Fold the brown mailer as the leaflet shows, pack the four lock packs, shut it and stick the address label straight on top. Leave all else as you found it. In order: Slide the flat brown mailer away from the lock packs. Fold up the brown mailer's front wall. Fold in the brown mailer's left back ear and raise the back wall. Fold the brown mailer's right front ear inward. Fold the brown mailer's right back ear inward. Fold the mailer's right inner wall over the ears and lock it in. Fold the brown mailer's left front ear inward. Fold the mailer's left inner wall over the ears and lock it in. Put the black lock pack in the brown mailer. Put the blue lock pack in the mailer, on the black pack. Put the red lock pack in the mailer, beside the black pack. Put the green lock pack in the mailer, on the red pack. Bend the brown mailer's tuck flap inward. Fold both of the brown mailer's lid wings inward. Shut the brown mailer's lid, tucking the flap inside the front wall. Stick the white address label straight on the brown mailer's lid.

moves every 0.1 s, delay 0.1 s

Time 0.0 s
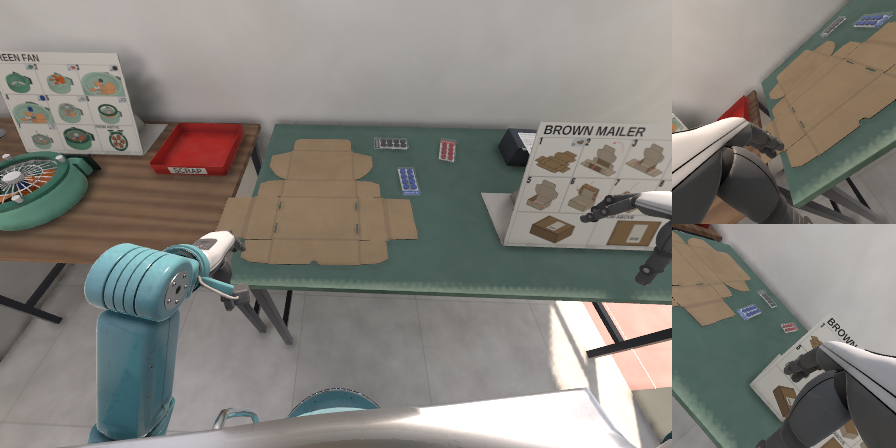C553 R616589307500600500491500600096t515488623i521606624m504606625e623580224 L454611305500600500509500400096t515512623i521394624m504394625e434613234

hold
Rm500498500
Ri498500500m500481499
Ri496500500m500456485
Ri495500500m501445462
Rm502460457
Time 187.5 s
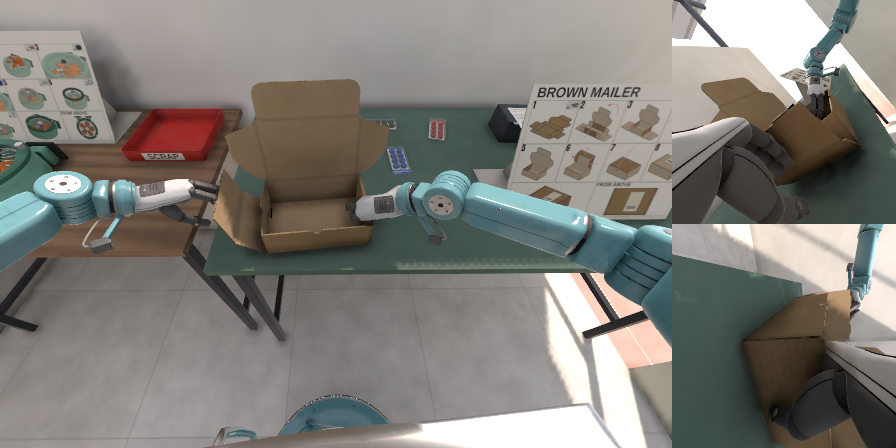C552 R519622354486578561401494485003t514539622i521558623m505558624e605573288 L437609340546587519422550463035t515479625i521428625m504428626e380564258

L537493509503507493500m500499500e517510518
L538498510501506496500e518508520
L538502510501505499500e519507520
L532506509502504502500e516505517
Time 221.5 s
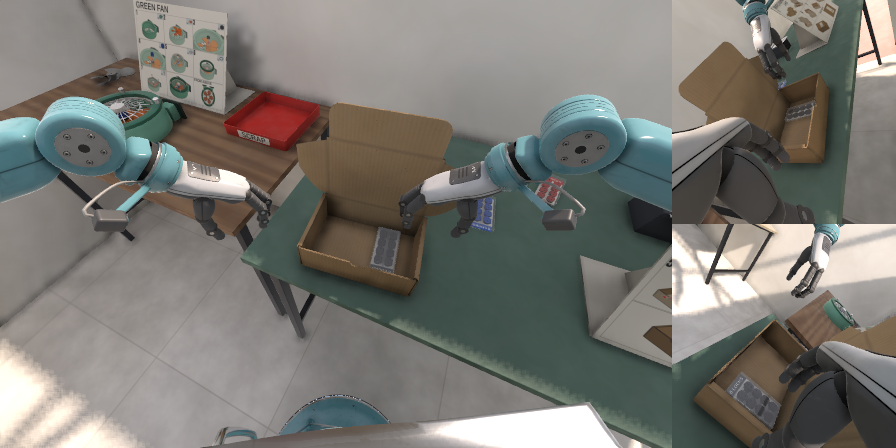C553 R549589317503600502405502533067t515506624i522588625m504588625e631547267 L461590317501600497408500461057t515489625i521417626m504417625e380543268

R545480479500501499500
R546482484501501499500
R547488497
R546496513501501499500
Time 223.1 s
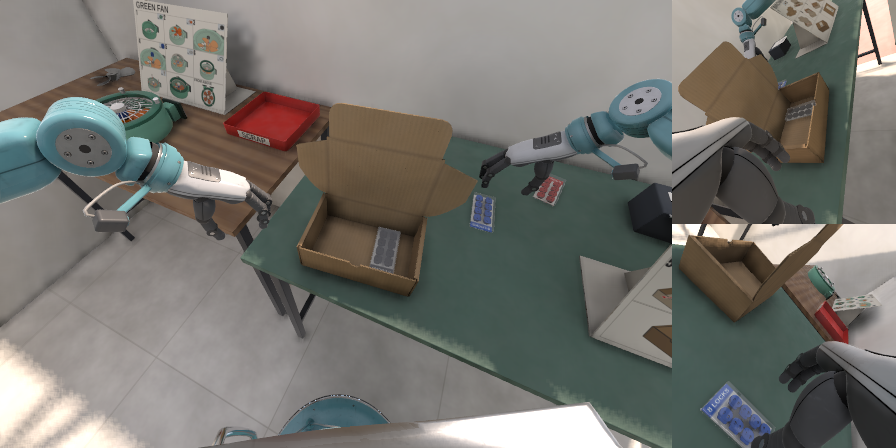C553 R597603357506599509407502537067t515506624i522588625m504588625e624552277 L461591317501600497408500460057t515489625i521417626m504417625e380543268

R508514526
hold
hold
hold
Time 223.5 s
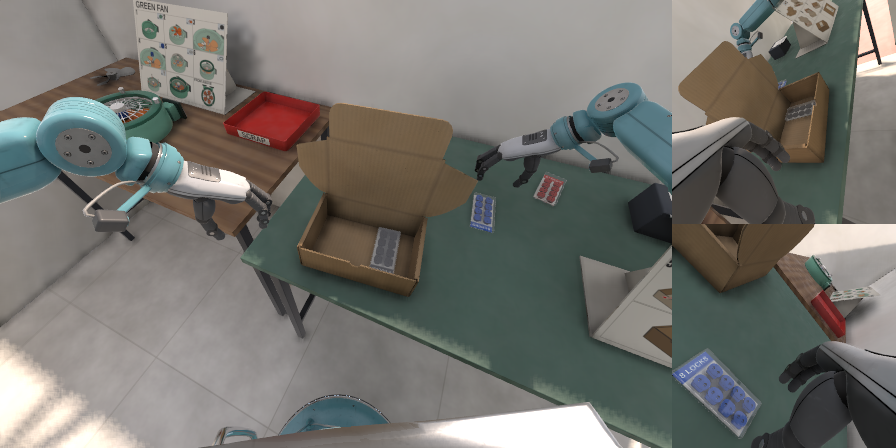C553 R601609368506599510407502538067t515506624i522588625m504588625e614555288 L461591317501600498408500461057t515489625i521417626m504417625e380543268

R500501501
hold
R499502498t500497500i500503500m500504500
R494508489t500494500i500505500m500506500
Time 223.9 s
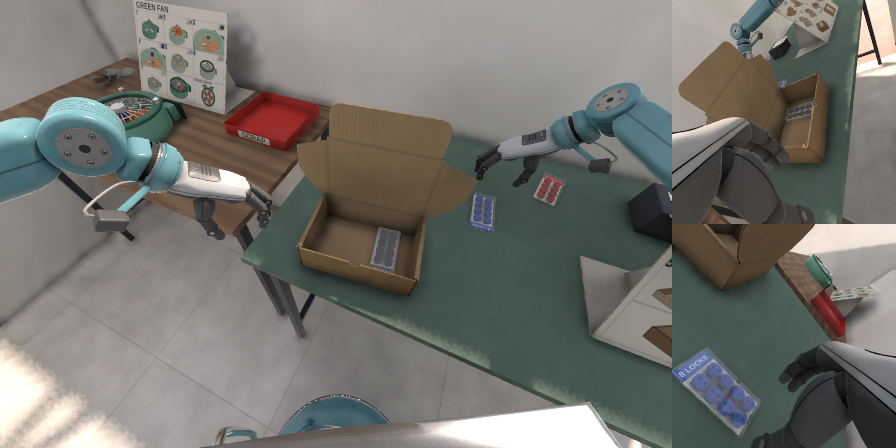C553 R601609368507599510408502538067t515506624i522588625m504588625e615555287 L461591317501600497408500460057t515489625i521417626m504417625e380543268

R488515479
R485519475e520503475
R487519477
R492520486
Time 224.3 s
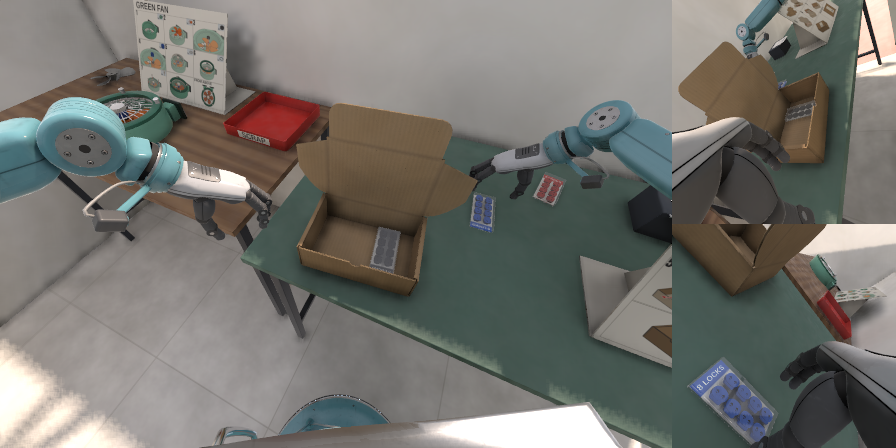C553 R597614361507599510408503538077t515501624i522593625m504593625e620557280 L461591317501600497408500461057t515489625i521417626m504417625e380543268

R497521495
R500521499
R500518500
R500511500
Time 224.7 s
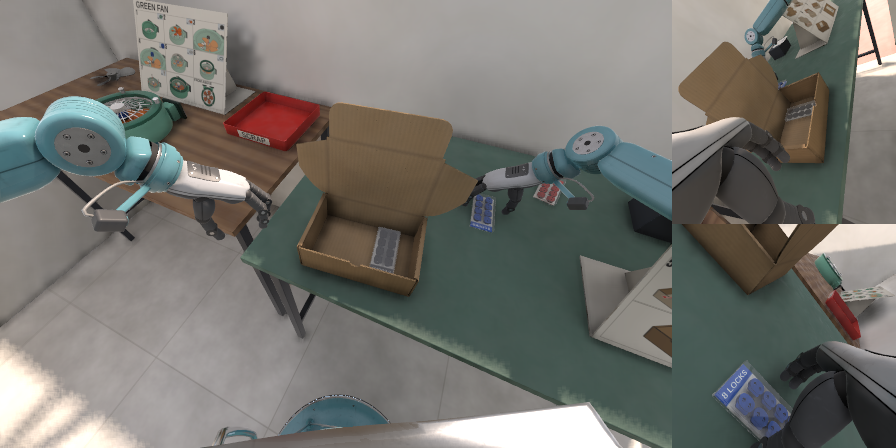C553 R596624358507599510408502538078t515500624i522593625m504593625e621560278 L461590317501600497408500460057t515489625i521417626m504417625e380543267

hold
Ri499501500
hold
Ri499499500
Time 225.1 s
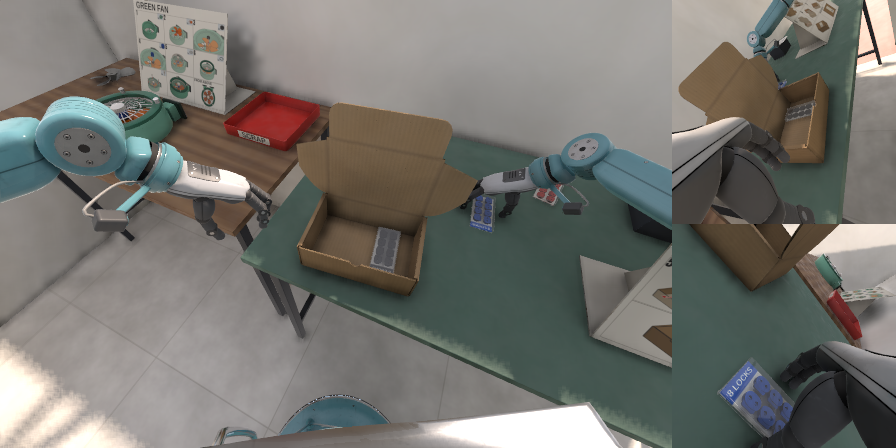C552 R595625358506599511407501538078t515500624i521592625m504593625e621561278 L461590317501600498408500460057t515489625i521417626m504417625e380543268

Rt500506500i500493500m500494500
Rt500512500i500488500m500488500
Rt500512500i500487500m500488500
R502503500t500511500i500487500m500488500
Rt500509500i500489500m500495500
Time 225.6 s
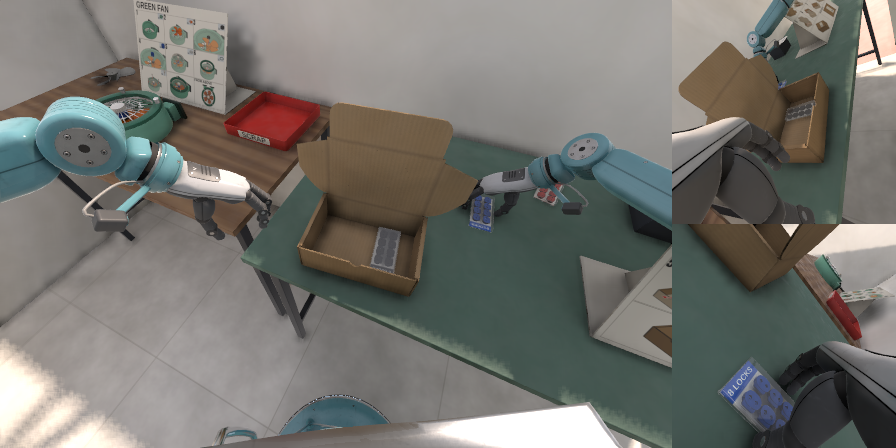C552 R595625358505599511408501538054t515512625i521583625m504580626e621561278 L461590317501600497408500460057t515489625i521417626m504417625e381543268

Rt500498500i500495500m500499500
Ri500495500
Ri500495500
hold
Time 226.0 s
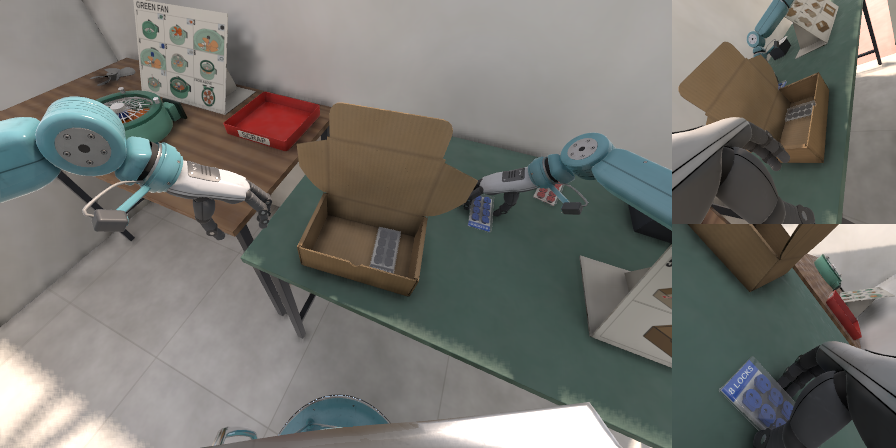C552 R595625358505599511408501538054t515511625i521581625m504580626e621561278 L461590317501600498408500461057t515489625i521417626m504417625e381543268

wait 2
Ri500495500
Ri500499500
Rt500513499i500492499m500495499
Rt501525496i500485498m500491498
Rt502532493i500479496m501488497
Rt502529493i500479496
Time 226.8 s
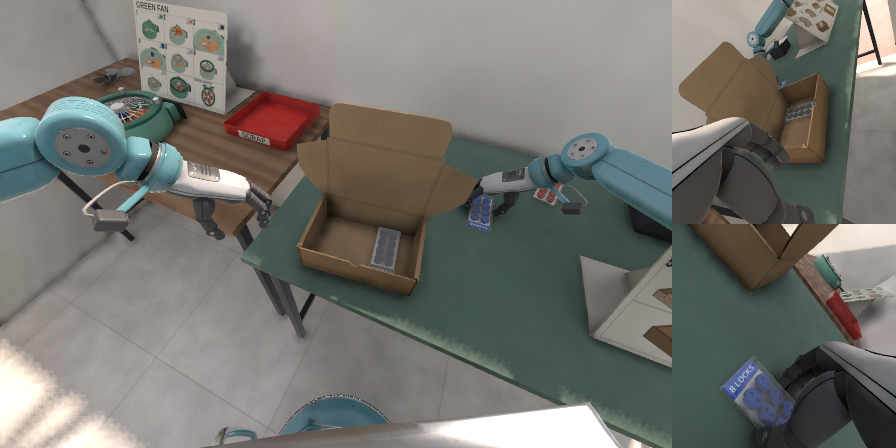C553 R595625358505599511408501538048t516516624i521579625m504579625e621561278 L461590317501600498408500460057t515489625i521417626m504417625e381543268

Rt502529493i500477496m501485497
Rt502528494i499478496m500486497
Rt501527494i499480496
Rt501525495i499482497m500488497
Rt501522495i500484497m500490497
Rt501520497i500486498m500490498
Rt500519497m500491498
Rt500519497i500487498
hold
Ri500486498m501491498
hold
Rt501521497
hold
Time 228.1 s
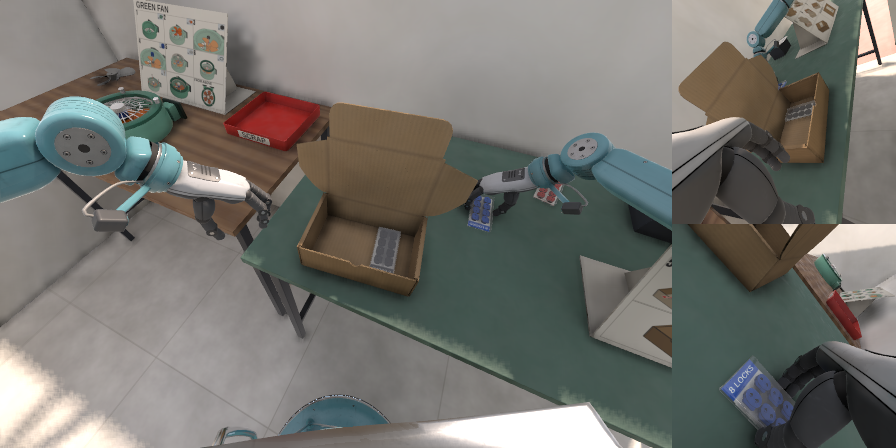C553 R595625358505599511408501538048t516514624i521578625m504578626e621561278 L461590317501600498408500460057t515489625i521417626m504417625e381543268

R502489499
R502466498
R499447495
R496443489500499499500
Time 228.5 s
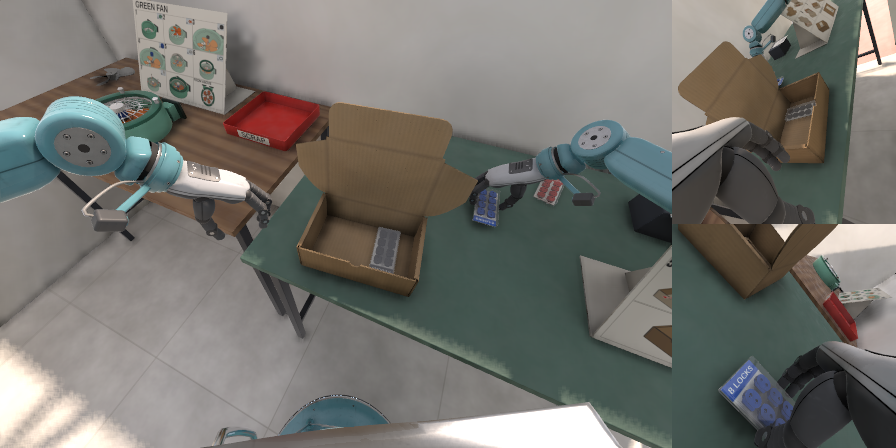C553 R595613357507599511408502538048t515514625i521577625m504578626e624556276 L461590317501600497408500461057t515489625i521417626m504417625e380543268

R495445485
R494446482e513477486
R493447479e511479487
R493447478499499501500e509481487
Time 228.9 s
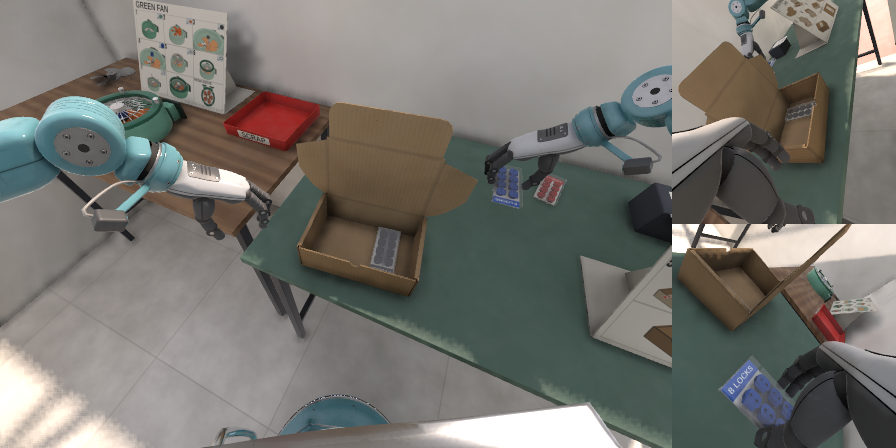C553 R593592350508599511407503537048t515514625i521577625m504577626e628549271 L461590317501600497408500461057t515489625i521417626m504417625e380543267

R493446479
R493447479
R494461484500499500500
R497482493
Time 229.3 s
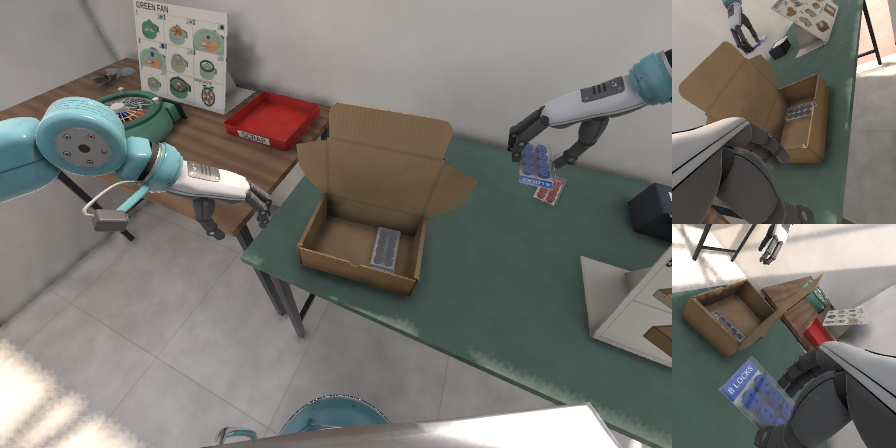C553 R590569341507599511407503536048t515514625i521577625m504577626e632541266 L461590317501600497408500460057t515489625i521417626m504417625e380543268

hold
hold
R500500500
R499495498
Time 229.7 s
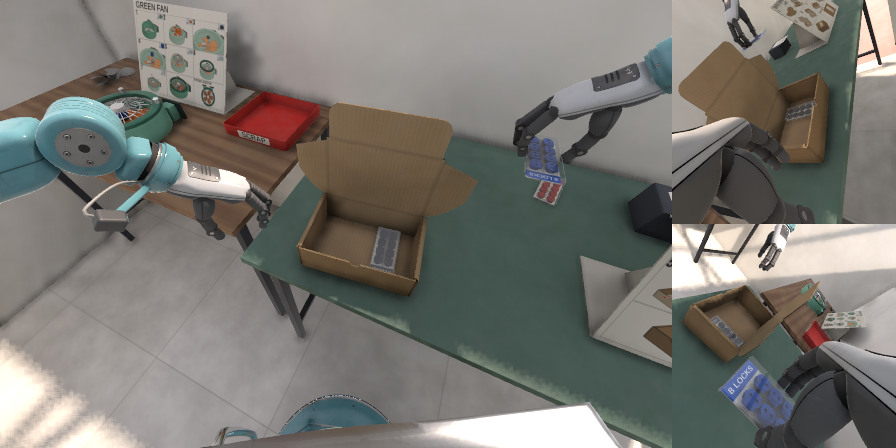C553 R590568341507599511407503536048t515514625i521577625m504577626e631541266 L461590317501600497408500460057t515489625i521417626m504417625e380543268

R497476491
R494457483
R492448478
R489449477499499500500
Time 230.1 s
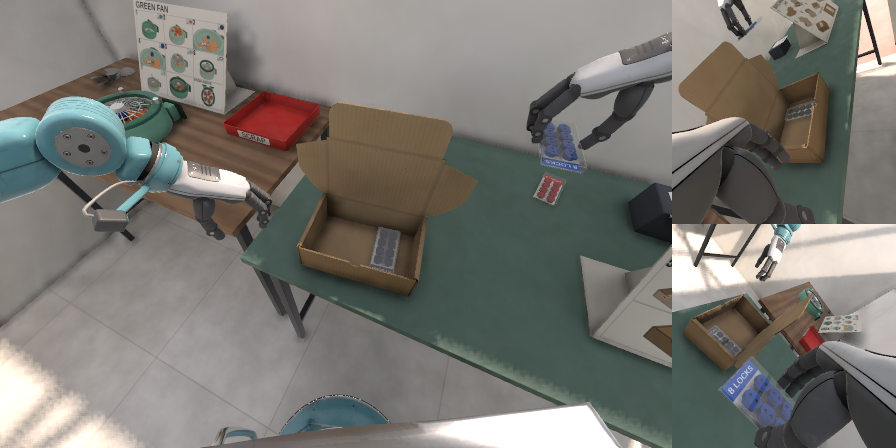C553 R588556336507599511407503536048t515514625i521577625m504577626e632539266 L461590317501600497408500461057t515489625i521417626m504417625e380543268

R481454476
R471461475
R461472474500499500500e494489511
R454482473e493490512
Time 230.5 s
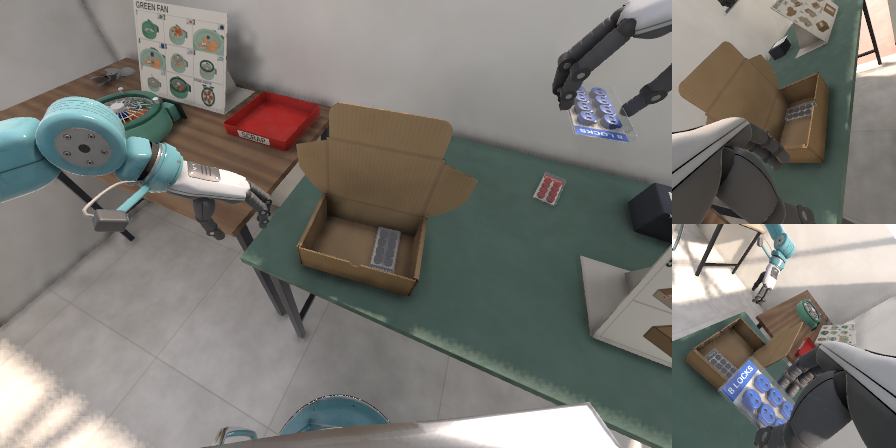C553 R579538325507599511406503535048t515514625i521577625m504577626e630534269 L461590317501600497408500460057t515489625i521417626m504417625e380543268

R450490474e491492515
R449494475e489493518
R448496476500499501500e485492522
R449500477e483491523
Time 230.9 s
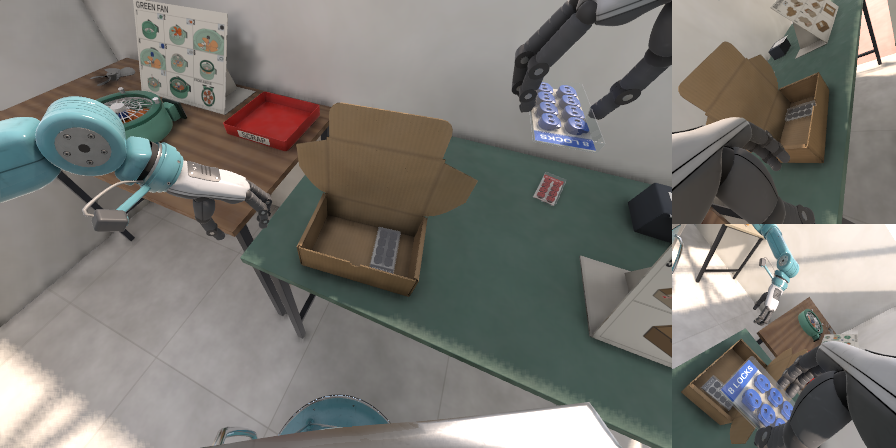C553 R558534314507599511406503534048t515514625i521577625m504577626e626531275 L461590317501600497408500461057t515489625i521417626m504417625e380543268

R452514484
R459529493499499501500
R472543503
R483551511
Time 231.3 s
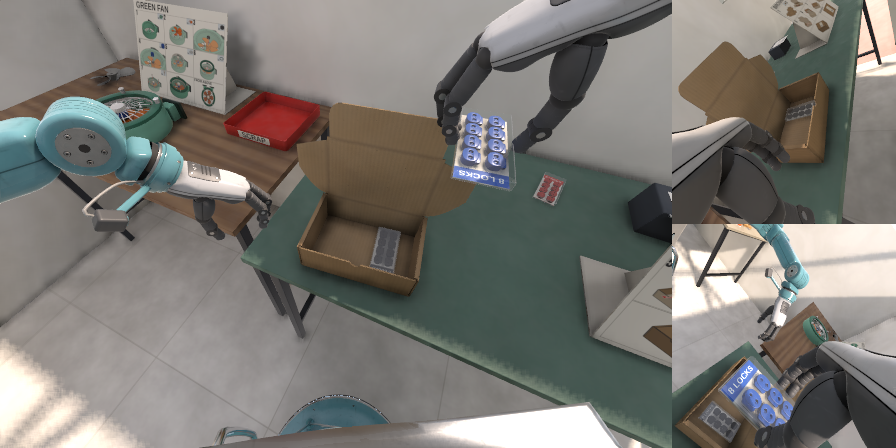C553 R538544309507599510406503533048t515514625i521577625m504577626e619531286 L461591317501600497408500460057t515489625i521417626m504417625e381543268

R490554516500499501500
R492555517
R493556517e502523497
R493556517501499500500
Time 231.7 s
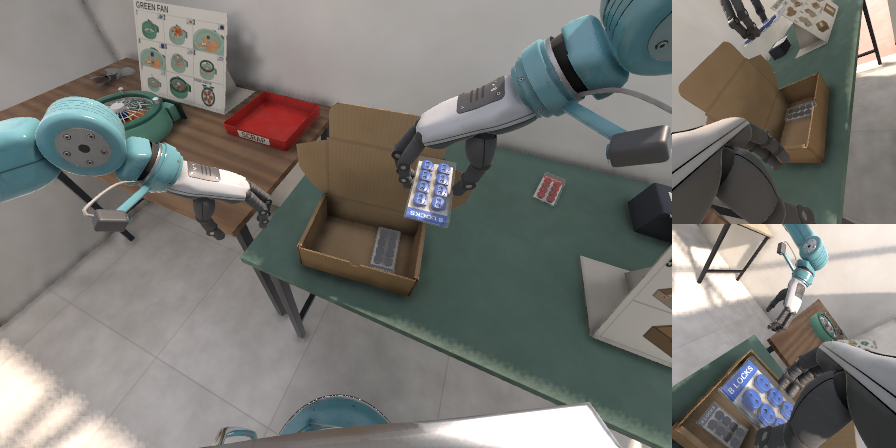C553 R534567316506599510405503532048t515514625i521577625m504577626e619542286 L461590317501600497408500460057t515489625i521417626m504417625e380543268

R494555517
R493555517
R493555518500499500500
R494551516
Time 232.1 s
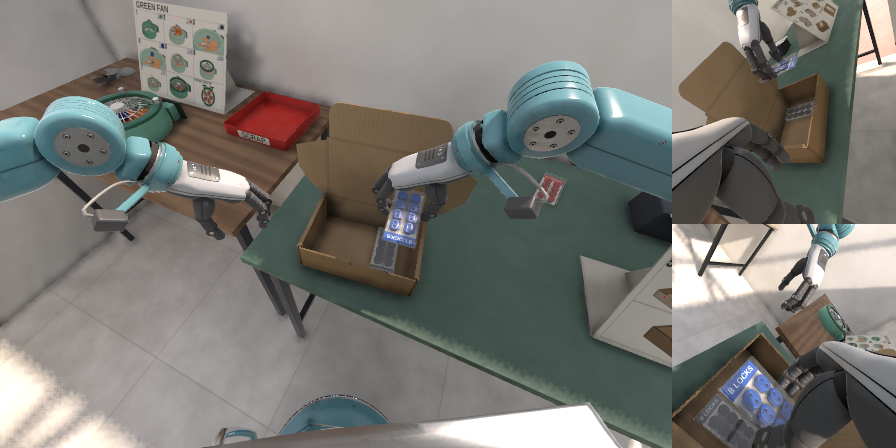C553 R531587322506599510405503531048t515514625i521577625m504577626e618549286 L461590317501600498408500460057t515489625i521417626m504417625e380543268

R497532510
hold
hold
hold
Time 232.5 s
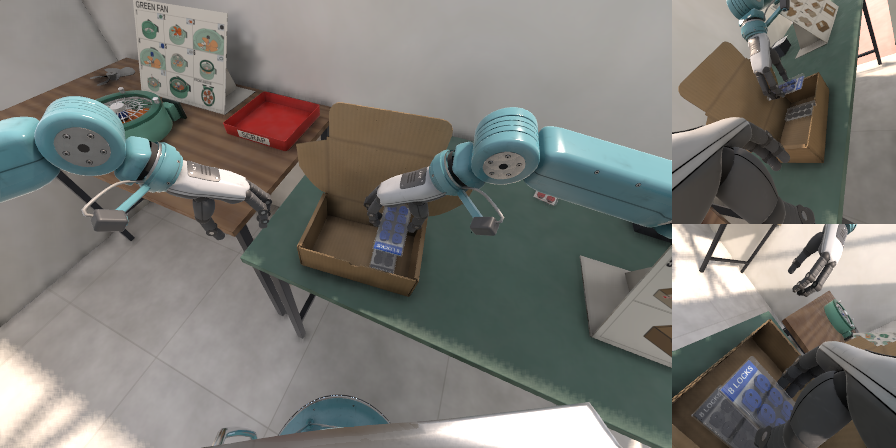C553 R530598325506599510405503531048t515514625i521577625m504577626e615556286 L461590317501600498408500460057t515489625i521417626m504417625e380543268

hold
hold
R500520501
R501540503
R501549503t502521496m500491498e498517495
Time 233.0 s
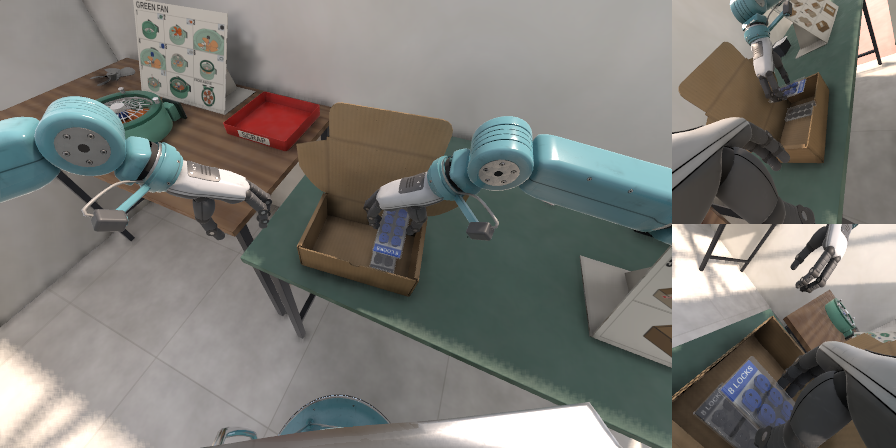C553 R530603326506599510405503531048t515514625i521577625m504577626e615557286 L461590317501600498408500460057t515489625i521417626m504417625e380543268

R501546503e497515496
R501535503
R502522503
R501510502
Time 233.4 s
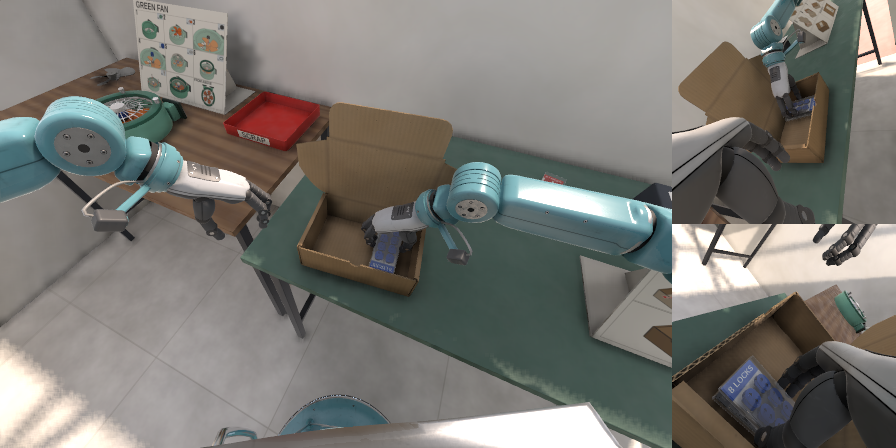C553 R530620327506599510405503531048t516514624i521577625m504577626e614564284 L461590317501600497408500460057t515489625i521417626m504417625e380543268

hold
Rt501523496
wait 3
Rt500512499i500493499m500496499
Rt501500500i500499500m500499500
Rt500499500i500501500m500501500
R501501500t500499500i500502500m500502500
Rt500499500i500502500m500503500
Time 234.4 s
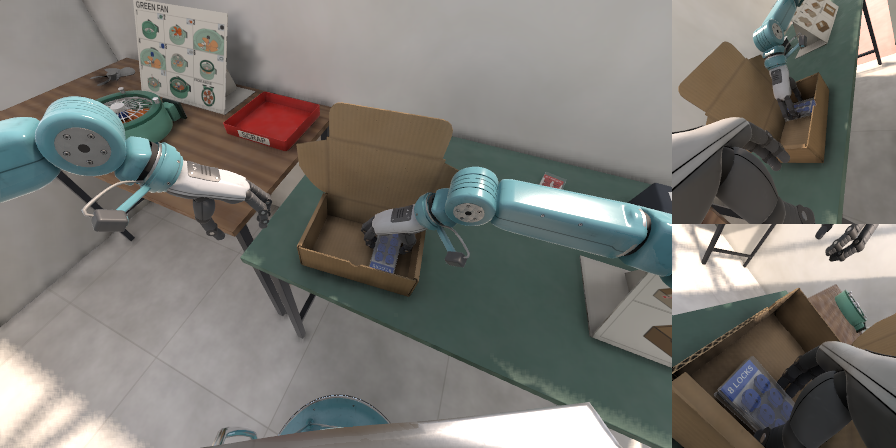C553 R530621328506599511405502531051t516511625i521578625m504578626e614565284 L461590317501600497408500460057t515489625i521417626m504417625e380543268

Rt500498500i500503500m500503500
Rt500493500i500508500m500509500
Rt499495500
Rm500505500
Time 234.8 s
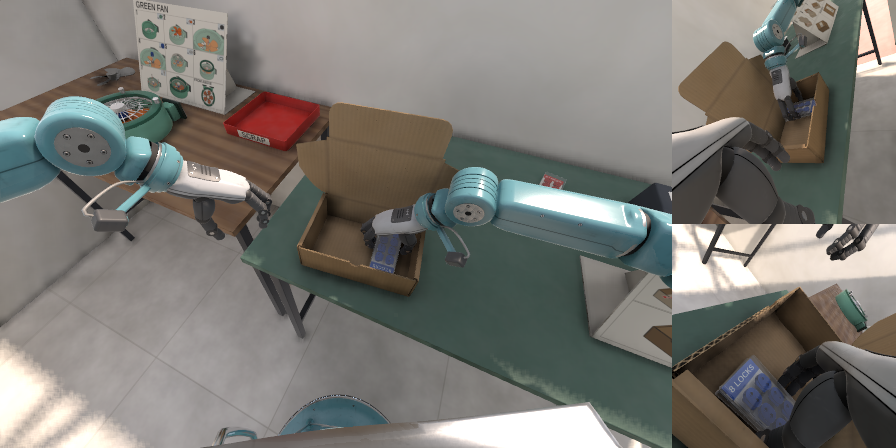C553 R530622328506599510405503531062t516507625i521584625m504585626e614565284 L461590317501600497408500460057t515489625i521417626m504417625e380543268

hold
hold
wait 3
R500488500
R500465500
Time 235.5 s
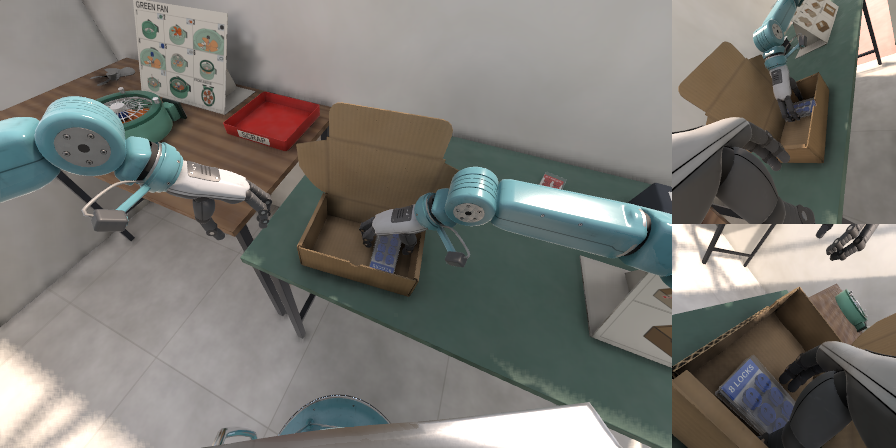C553 R530621328506599510405503531067t516506625i521587625m504588626e614565284 L461590317501600497408500460057t515489625i521417626m504417625e380543268

R500448499500502500500
R501443497501505500500
R503444493501508500500
R506444489500512500500
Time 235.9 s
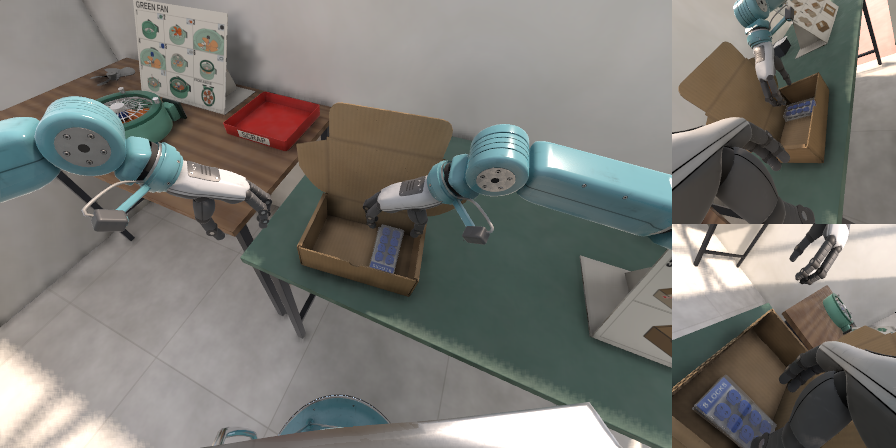C553 R531600327507599511407502535067t515506625i521587625m504588626e616558285 L461590317501600497408500460057t515489625i521417626m504417625e380543268

R507445487500514500500e506474501
R508446485500515500500e505472501
R509446484501515500500
R509446484501514500500
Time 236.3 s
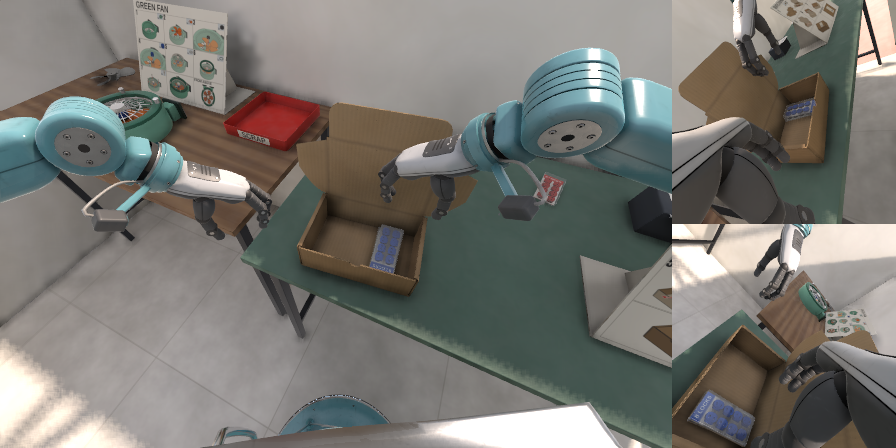C553 R534577321508599511416501554067t515506625i521587625m504588626e618547285 L461590317501600497408500460057t515489625i521417626m504417625e380543268

R509446484500514500500
R508446484500515500500
R510446485500515500500
R513446486501514499500
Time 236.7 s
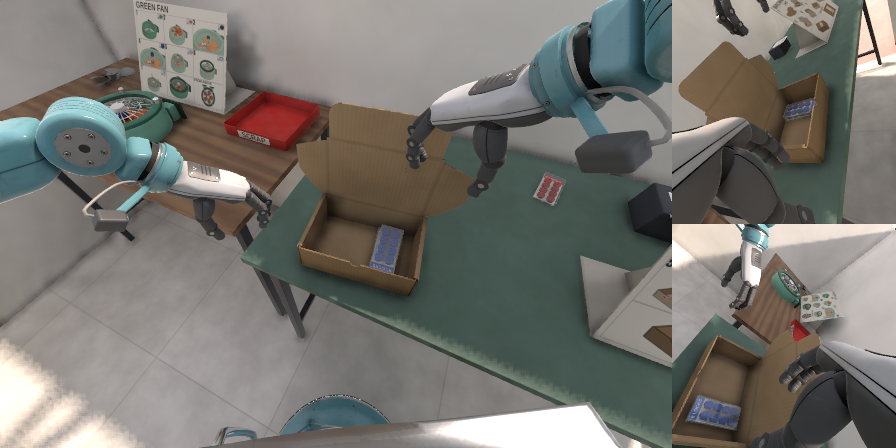C553 R538554314510599510429500570067t515506625i521587625m504588626e618536287 L461591317501600497408500460057t515489625i521417626m504417625e380543268

R522453490501514499500
R535464497500515500500
R547478506500515500500
R553491513500514499500e526502467
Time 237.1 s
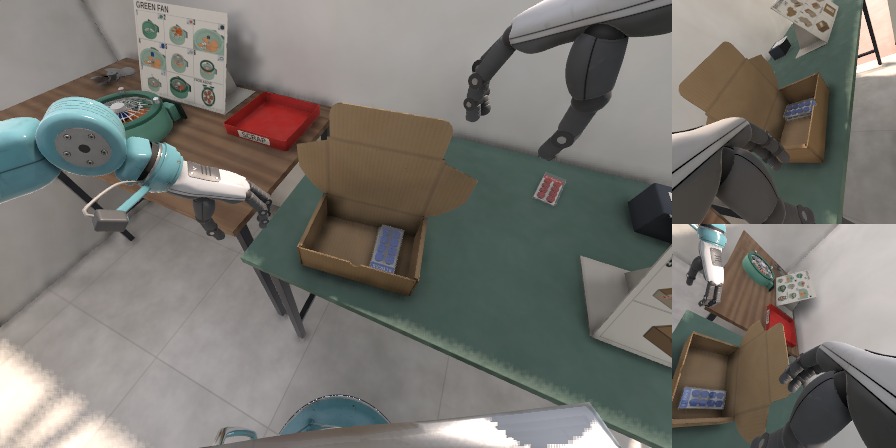C553 R552536312513599509448499585067t515506625i521587625m504588626e621526281 L461590317501600497408500461057t515489625i521417626m504417625e380543268

R554501516501514499500e525507463
R554504517501515499500
R554504517501515499500
R555504517501515499500
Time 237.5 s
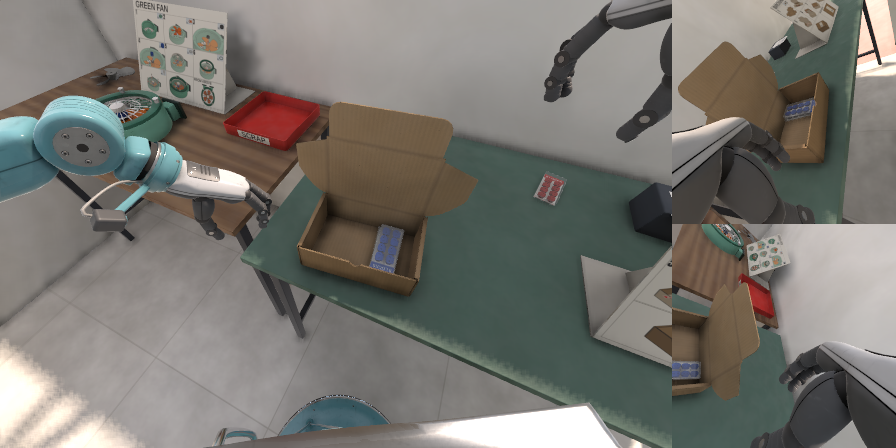C553 R572536317515599507465499593067t515506625i521587625m504588626e629528270 L461590317501600497408500460057t515489625i521417626m504417625e380543267

R555505516501515499500
R555505516501515499500
R554506517501514498500
R552509519501514498500
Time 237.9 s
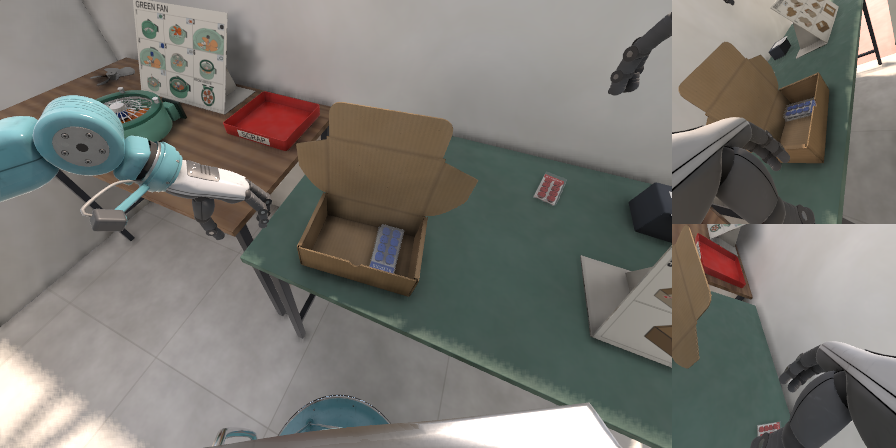C553 R596538324516599504485498599067t515506625i521587625m504588626e634532258 L461590317501600498408500460057t515489625i521417626m504417625e380543267

R548518520501515499500
R542528521501515499500
R533538522501515498500
R523546522501514498500
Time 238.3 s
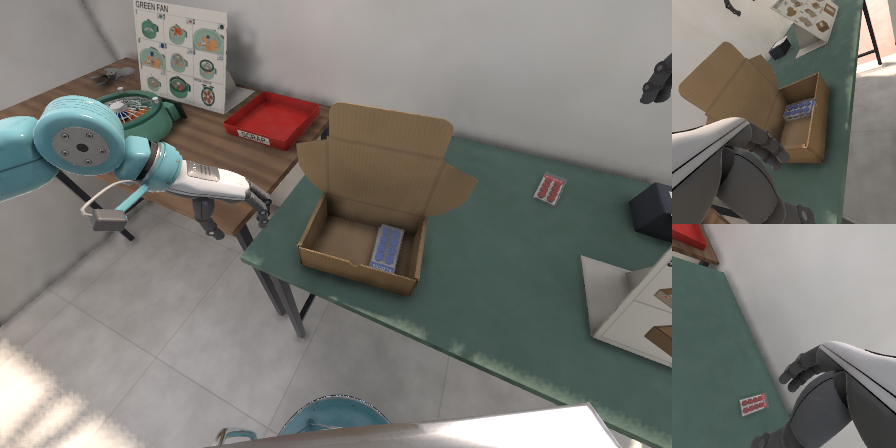C553 R615547332518598501507498600067t515506625i521587625m504588626e636534252 L461590317501600498408500460057t515489625i521417626m504417625e380543268

R517551522501514499500
R514552521502514499500
R512552521502515499500
R512553522501515499500
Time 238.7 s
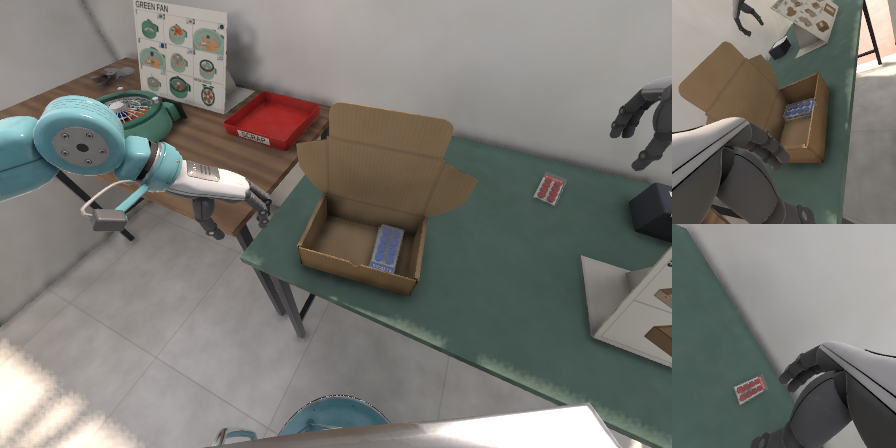C553 R623568341520598498528497596067t515506625i521587625m504588626e636536253 L461590317501600497408500460057t515489625i521417626m504417625e380543267

R512553522501514499500
R512553522501514499500e492511523
R512553521501514499500
R512552522501515499500
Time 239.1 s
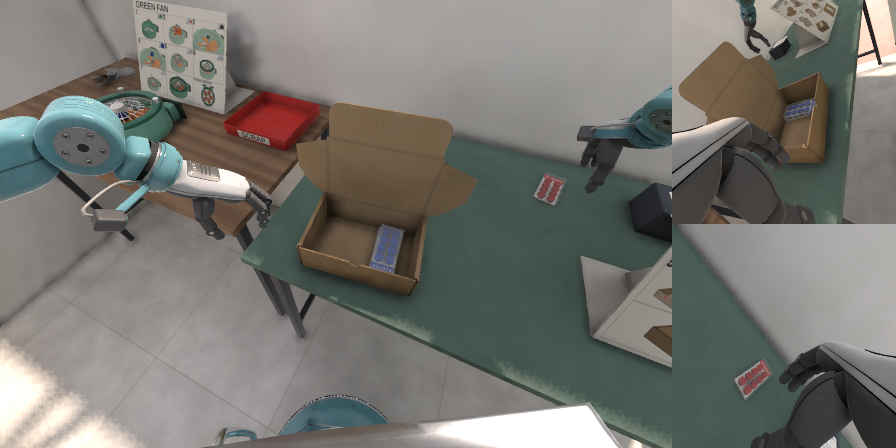C553 R630592351520598493550496587067t515506625i521587625m504588626e632543263 L461590317501600498408500460057t515489625i521417626m504417625e380543268

R512554522501515499500
R511553522501514499500
R508541517501511499500
R503521509
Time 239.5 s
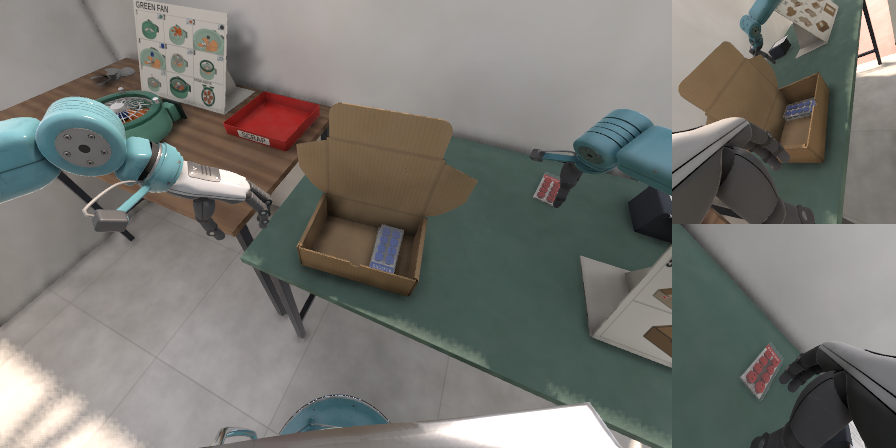C553 R635611358520598490565495576067t515506625i521587625m504588626e627550272 L461590317501600497408500460057t515489625i521417626m504417625e380543268

R499506503
hold
hold
hold
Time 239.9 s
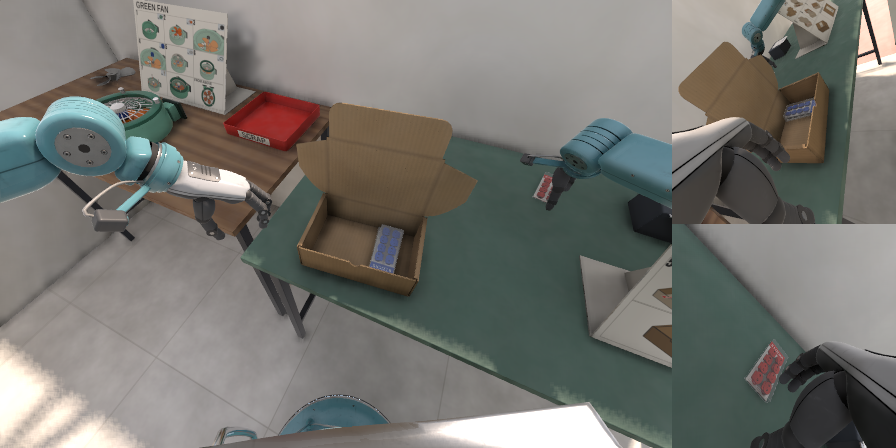C553 R635614360520598490567494574067t515506625i521587625m504588626e625552276 L461590317501600497408500460057t515489625i521417626m504417625e380543268

hold
hold
R499501501
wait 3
Rt504503500i500504500m500501500
Rt530520499i501516498m500510501
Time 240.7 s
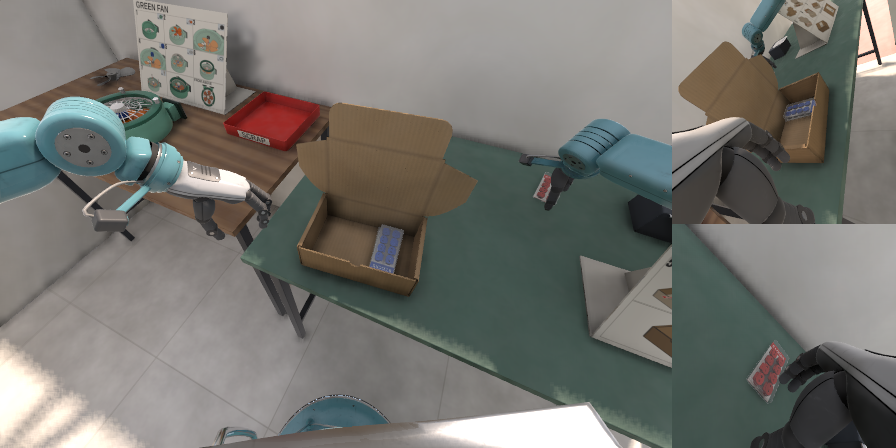C553 R635614360520598490567494574067t516506625i521587625m504588626e625553276 L461590317501600497408500460057t515489625i521417626m504417625e380543268

Rt552544486i503538487m500528500
Rt549566468i504544478m500550488
Rt517573455i504533479m500550478
Rt488558462m501533479
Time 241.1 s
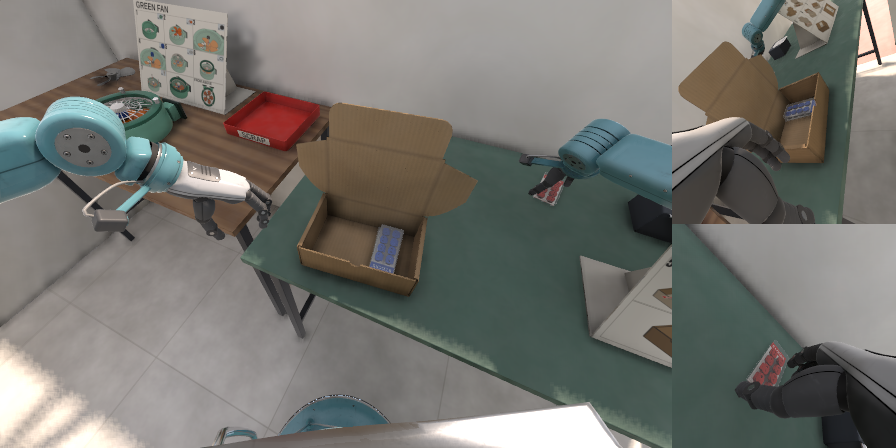C553 R635614360520598490567494574056t574559604i525630610m504629621e625553276 L461590317501600497408500460057t515489625i521417626m504417625e380543268

Rt482533477i501508492
Rt488512492i501505494m500506494
Rt493503500
R500507500t497501501
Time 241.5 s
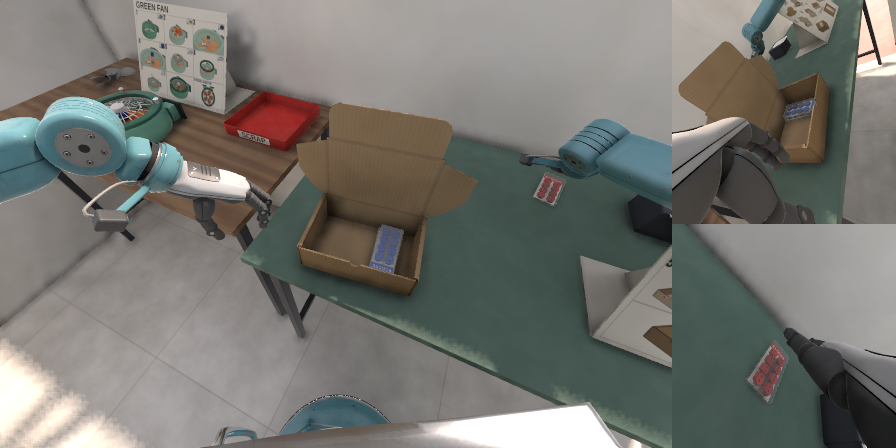C553 R635614360520598490567494574029t558603574i527642598m504653603e625553276 L461590317501600497408500460057t515489625i521417626m504417625e380543268

R500519501
R500528502
R499531501t501500500
R500527500
